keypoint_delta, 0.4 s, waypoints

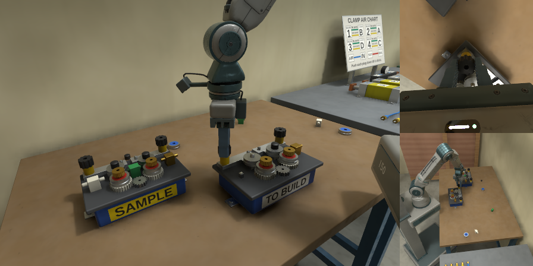R 44 250 452, 0 100 0, 18 0 98, 28. Base. Camera 359, -2 42 91, 100 5 0

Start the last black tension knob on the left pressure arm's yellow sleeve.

R500503500501500528499500471 B500500500
